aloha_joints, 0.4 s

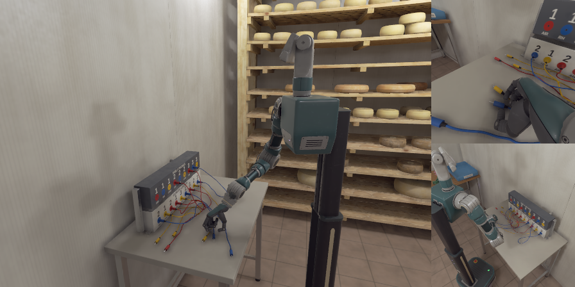R joints 5 30 -51 99 0 -38 74, 416 7 19, 1 47 -88, 100 -5 -2, 13, tips 17 27 106, 17 67 108, 6 44 74, -10 40 65, -21 39 59. Torso joints 866. Base. Camera 411 1027 733, -1 -96 -27, -100 1 -2
[0.085, 0.519, -0.888, 1.726, 0.002, -0.672, 1.299, 0.14, 0.017, 0.027, 0.106, 0.017, 0.067, 0.108, 0.006, 0.044, 0.074, -0.010, 0.040, 0.065, -0.021, 0.039, 0.059, 0.866, 0.000, 0.000, 0.000]

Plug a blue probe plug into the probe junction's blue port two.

[0.110, 0.519, -0.921, 1.689, 0.028, -0.624, 1.261, 0.13, 0.017, 0.027, 0.106, 0.017, 0.067, 0.108, 0.006, 0.044, 0.074, -0.010, 0.040, 0.066, -0.021, 0.040, 0.059, 0.866, 0.000, 0.000, 0.000]
